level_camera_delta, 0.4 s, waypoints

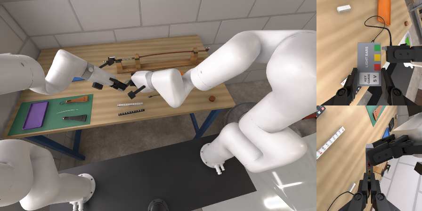R -127 535 476, -70 57 43, -49 -82 30, 5. L -205 552 468, 67 73 10, 69 -58 -43, 43. Camera 692, 0 85 53, 100 0 0

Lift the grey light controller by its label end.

R496502502500501499495 L500500500500500500490
